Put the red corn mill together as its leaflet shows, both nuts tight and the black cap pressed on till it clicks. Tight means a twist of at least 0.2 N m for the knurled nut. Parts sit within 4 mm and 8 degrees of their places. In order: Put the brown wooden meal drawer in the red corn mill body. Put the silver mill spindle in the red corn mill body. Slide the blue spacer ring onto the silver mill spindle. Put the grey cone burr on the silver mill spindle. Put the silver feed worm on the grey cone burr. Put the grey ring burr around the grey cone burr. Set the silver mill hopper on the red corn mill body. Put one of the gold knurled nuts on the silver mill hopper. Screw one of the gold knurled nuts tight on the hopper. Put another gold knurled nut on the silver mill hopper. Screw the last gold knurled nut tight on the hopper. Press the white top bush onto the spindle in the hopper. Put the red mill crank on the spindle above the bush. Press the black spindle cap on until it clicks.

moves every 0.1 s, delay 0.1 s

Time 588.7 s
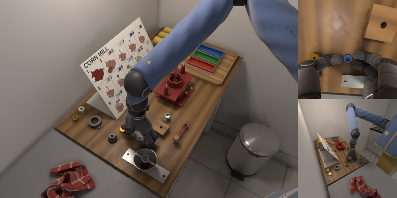C551 R488716376500600500586500449026t500475658i515523660m485523660e568573423

Rt500504500i500495500m500495500
Rt500504500i500495500m500495500
Ri500495500m500495500
Rt500503500i500495500m500495500
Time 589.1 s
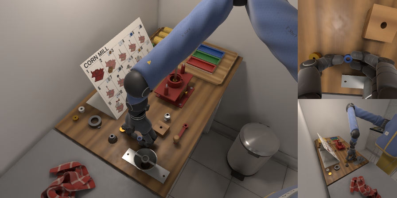C551 R488716376500600500586500449015t500480659i515517660m485517660e568573423

Rt500499500i500495500m500495500
Rt500500499i500500499m500499499
Rt500503498i500499498m500499498
Ri500500499m500500499
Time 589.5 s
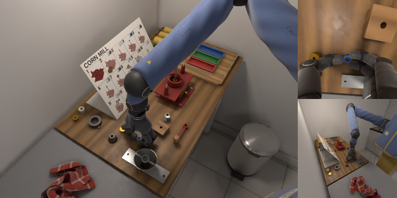C551 R488716376500600500586500449013t500479658i515515660m485514660e568573423

Rt500504499i500498500m500498500
R500500498
Rm500497499
hold
R500500499
hold
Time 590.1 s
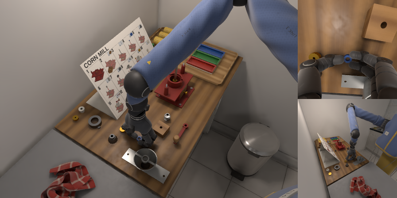C551 R488716376500600500586500449012t500480658i515515660m485515660e568573423

hold
R501489500
R503479504
R509470514
R515465523
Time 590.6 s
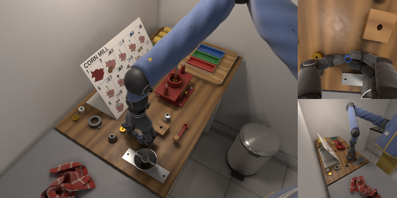C551 R489712377500600500586500449012t500481658i515515660m485515660e570570423

R519463530e538476507
R520463534e539476505
R521463536500501499500e541478505
R522464536e541481504
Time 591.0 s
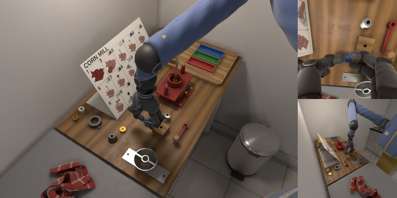C551 R498695391499600500586501449012t500481658i515515660m485515660e591557426

R522465537500501499500e540482502
R522465537i500497498e539484501
R522465537500501499500e538485500
R522466537e536486499
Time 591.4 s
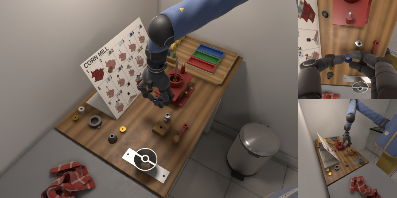C551 R506682405499600499585500448012t500481658i515515660m485515660e604551426

R523467538501501500500e534487498
R523467538e532488497
R523468538501501499500e529489496
R523469538e526490495
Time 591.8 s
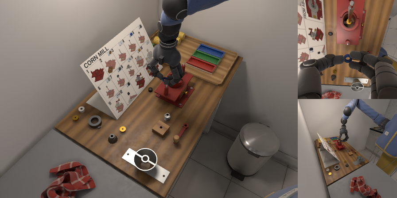C551 R517668422499600500585501447012t500481658i515515660m485515660e620545425

R522471537500501499500e523492496
R520476534e519494497
R515486526
R510494517
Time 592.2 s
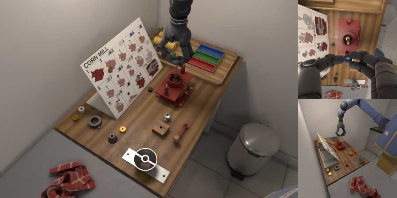C551 R527656438499600499584500446012t500481658i515515660m485515660e632541423

R504498507
R501498501
hold
hold
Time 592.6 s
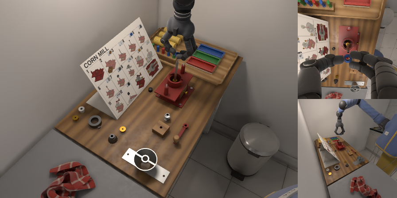C551 R529655443500600499584500446012t500481658i515515660m485515660e633541423

R502506500501500500500
R504513502
R503515501
R501511500
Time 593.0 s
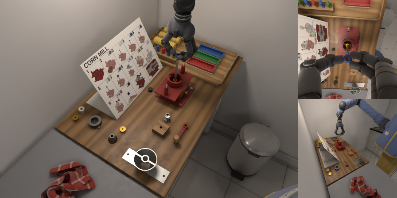C551 R530658444500600500584500446012t500481658i515515660m485515660e634542424

R500507499
R500506498
R500506498
R499506499
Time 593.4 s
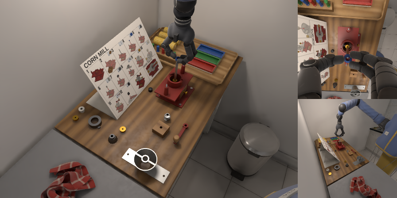C551 R531662444500600500584500446012t500481658i515515660m485515660e634545425

R499506499
R500506499
hold
hold
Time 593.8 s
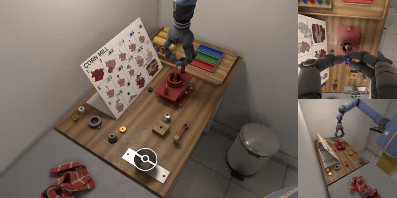C551 R530666445500600500584500446012t500481658i515515660m485515660e633547426

hold
hold
R499507498e496503501
R500517498
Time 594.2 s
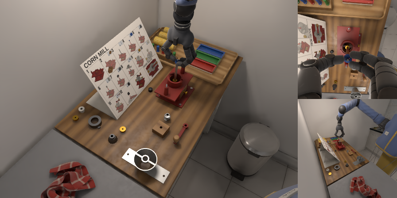C551 R530666445500600500584500446012t500481658i515515660m485515660e633547426

R500523498
R500524499
R500525499e497523511
R500525498e500531514
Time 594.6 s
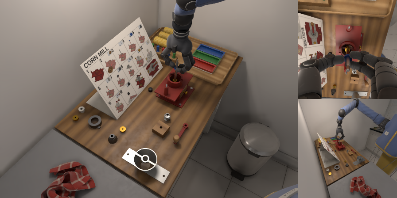C551 R530677445500600500584500446012t500481658i515515660m485515660e632551428

R500524498t500502500e499528512
R500521498
R499514498
R500509498
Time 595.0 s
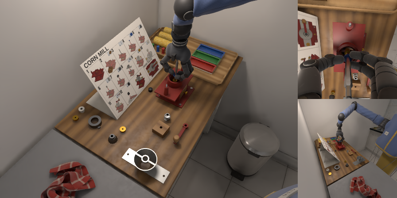C551 R530687444500600500584500446012t500480659i515515660m485515660e631560432

hold
hold
R500498499
hold
Rm500498499
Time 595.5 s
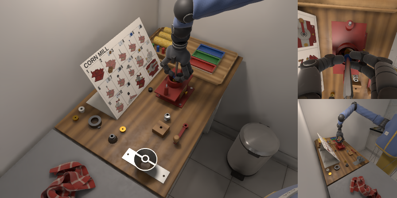C551 R530689444500600500584500446012t500480659i515515660m485515660e631562433

Rt500501500i500499500m500499500
Rt500499500i500501500m500501500
Rt500498500i500502500m500502500
Rt500496500i500504500m500504500
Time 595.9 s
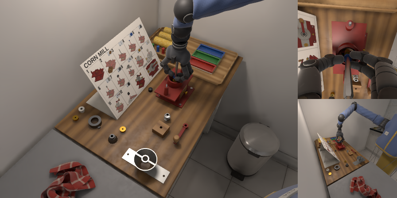C551 R530689444500600500584500446014t500479659i515516660m485516660e631562433

Rt500495500i500505500m500505500
Rt500498500i500505500m500505500
hold
Ri500502500
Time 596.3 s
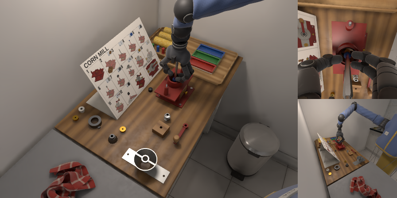C551 R530689444500600500584500446022t500476659i515521660m485521660e631562433

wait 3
R500498499
R500497499
R500495499
R500488498
R500478498
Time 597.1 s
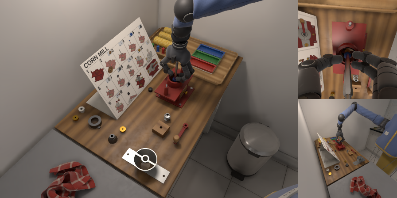C551 R530688445500600500584500446023t500476659i515522660m485522660e631562433

R499466498
R499456499e503479491
R499451499e503476489
R499451498t500497500i500504500m500504500e502478489
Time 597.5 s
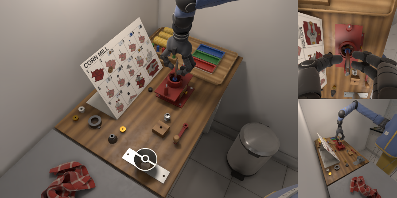C551 R530675444499600500584501446023t500476659i515522660m485522660e633555430

R495460494500500499500t500490501i500510500m500510500
R489471489
R479485479t500494500
R470495470t500498499
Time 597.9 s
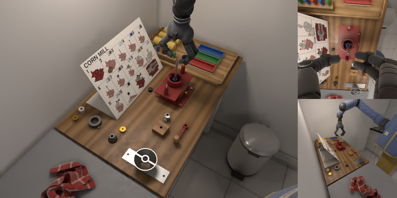C551 R528659442500600500584501446038t500468660i515529660m485529661e633547426

R465504464e465499499
R463509462e463501499
R464512462e462505500
R464514463e462508500
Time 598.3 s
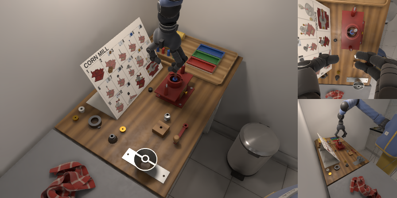C551 R514660429501600501584500446043t500466659i515532660m485532661e619545425

R464515463e461509499
R465516463e460511498
R465517463e460512497
R464518464e459512495
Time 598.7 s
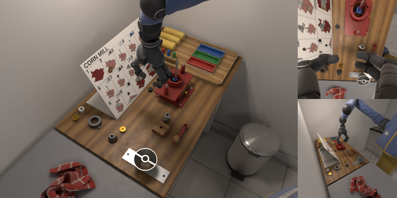C551 R499666414501600501584500446043t500466659i515532660m485532661e601548424

R465519465
R465519465
R466520465
R466521464
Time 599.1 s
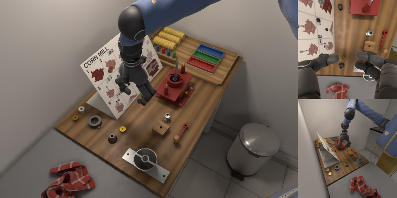C551 R483675399501600500584500446043t500466659i515532660m485532661e582552421

R466522465e458516488
R467522466e459516486
R471522469e463518487
R475522473
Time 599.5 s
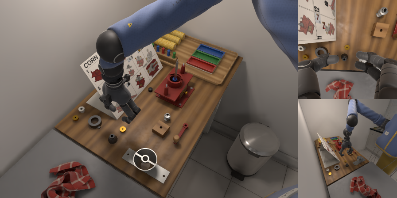C551 R468685384501600500584499446043t500466659i515532660m485532661e564559415

R482518481
R489513488
R495507493
hold
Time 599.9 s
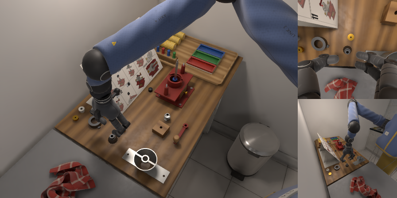C551 R460693376501600500584500446043t500466659i515532660m485532661e553565411

hold
hold
R501507499
R501515499
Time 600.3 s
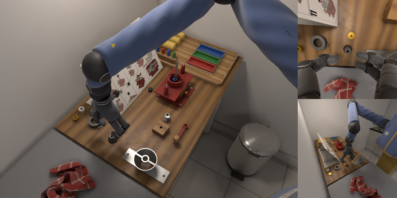C551 R460695376500600500584500446043t500466659i515532660m485532661e553566412

R501522498
R501525498
R501525498
R500524499e495516502
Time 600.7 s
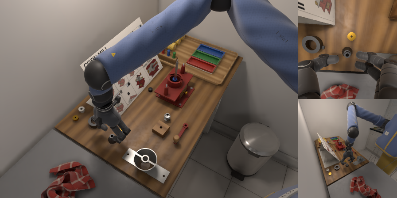C551 R460704376500600500584500446043t500466659i515532660m485532661e551572413

R500521499e495514501
R500517498e496512501
R500513498
R500509499
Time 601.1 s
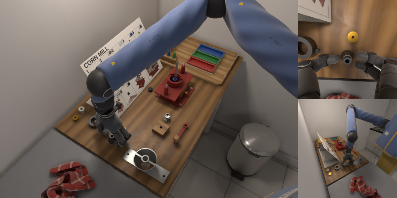C551 R460713376500600500584500446043t500466659i515532660m485532661e549577413

R500504499
hold
hold
Rt500507500i500495500m500494500
hold
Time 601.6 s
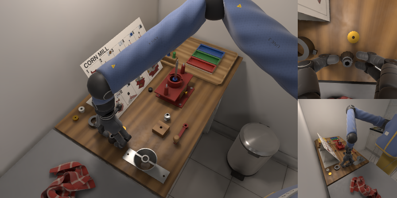C551 R460715376500600500584500446043t500466659i515532660m485532661e549579413

Ri500495500m500494500
Rt500498500i500495500m500494500
Ri500495500m500499500
Ri500495500m500500499
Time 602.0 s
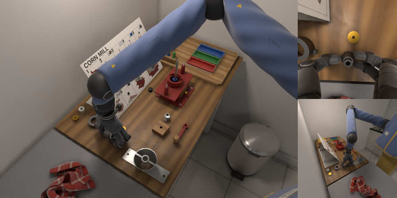C551 R460715376500600500584500446032t500472659i515526660m485526661e549579413

Ri500498500
Rt500504499i500499499m500496499
Rt500506498i500498498m500495498
Rt500504498m500496499
Rt500505498i500497499m500495499
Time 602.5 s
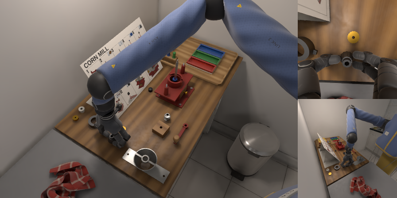C551 R460715376500600500584500446031t500470659i515523660m485524660e549579413

Rt500506498i500496499
Rm500494498
Ri500496498
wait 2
R501491500
R503481502500501500500
R511472510t500507497
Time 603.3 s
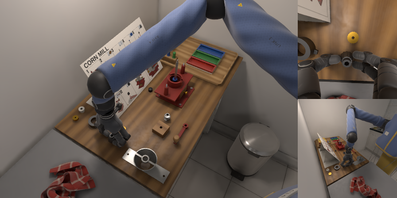C551 R460713376500600500584500446031t500470659i515523660m485524660e549578413

R519469518500502500500
R525467524500503500500i500495498m500493497
R528466527500504500500t500508496e537479514
R530466529500505500500t500509496i500494498m500492497e539479513
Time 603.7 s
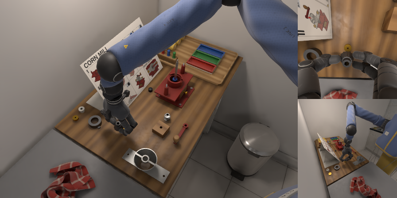C551 R469700384499600500582501443030t500470659i515523660m485524660e560570418

R530467529500506499500e539481512
R530468529500507499500e539483511
R530468529500507499500e540484510
R531468530500506499500e540485508
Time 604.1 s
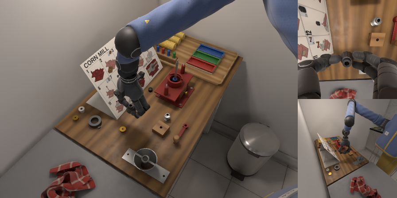C551 R484685399499600500575501434030t500470659i515523660m485524661e583559424

R531469530500506499500e540486507
R531470530500506499500e539487506
R531469530500506499500e539487504
R531470530500506499500e538489503
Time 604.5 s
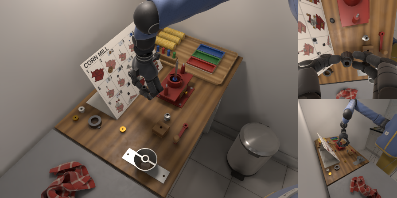C551 R496674411499600500570501429030t500470659i515523661m485524661e597554426

R531470531500507499500e538490502
R531471531500507499500e536490500
R532471531501506499500e534481494
R532471530501505499500e532475490
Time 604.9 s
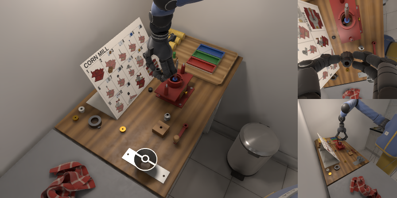C551 R510662425499600500563500422030t500470659i515523661m485524661e614549427

R531472530501505500500e531481491
R530476529500504500500e528491495
R528480527500502499500
R520487520
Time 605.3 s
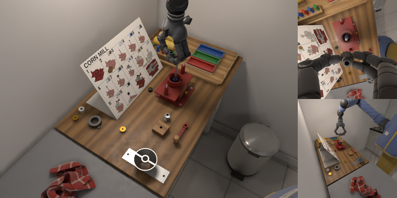C551 R524651438499600500558500418030t500470659i515523661m485524661e629541423

R513495512
R506499505
R502498501
hold
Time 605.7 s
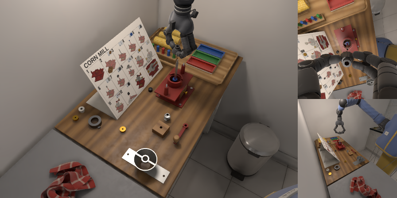C551 R529650443500600500558500418030t500470659i515523661m485524661e634541423

hold
R503507500
R505515501
R505521501
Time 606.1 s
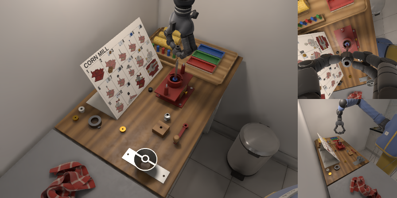C551 R530652444500600500558500418030t500470659i515523661m485524661e634541423

R503520500e500511506
R501515499
R500509498
R500507498
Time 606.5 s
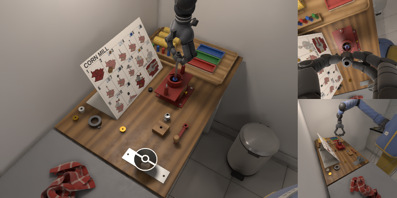C551 R531660444500600500558500418030t500470659i515523661m485524661e635545425

R500506499
R500505499
R500505499
R500505498
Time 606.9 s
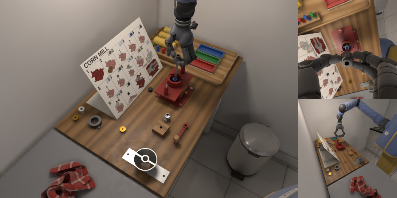C551 R531663444500600500558500418030t500470659i515523661m485524661e635547426

R500505498
hold
hold
hold
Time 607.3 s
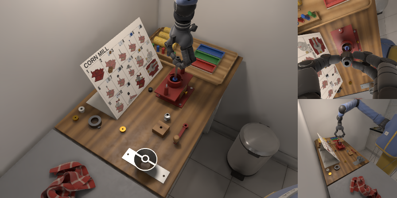C551 R531666444500600500558500418030t500470659i515523661m485524661e634549427

R500507498
R500517499
R500523499e496514507
R500524499i500495499m500491496e495512506
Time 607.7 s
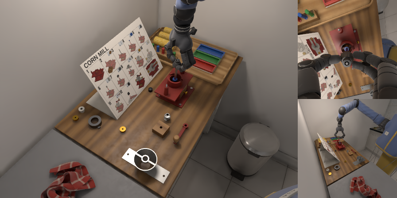C551 R531671444500600500558500418030t500470659i515523661m485524661e634551428

R500525498
R499525498
R499523498
R500520498
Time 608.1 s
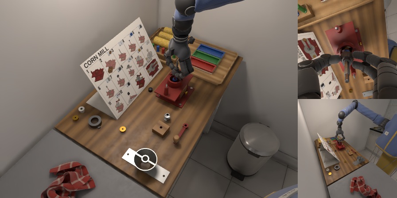C551 R531682444500600500558500418030t500470659i515523661m485524661e632556431

R500515498500501500500
R500509498
R500503499
hold
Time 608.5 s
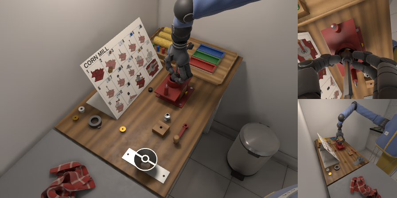C551 R531689444501600500557499418030t500470659i515523661m485524661e630561432

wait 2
Rt500505498i500498499m500496498
Rt500499500i500499500m500499500
Rt500498500i500502500m500502500
Rt500497500i500503500m500503500
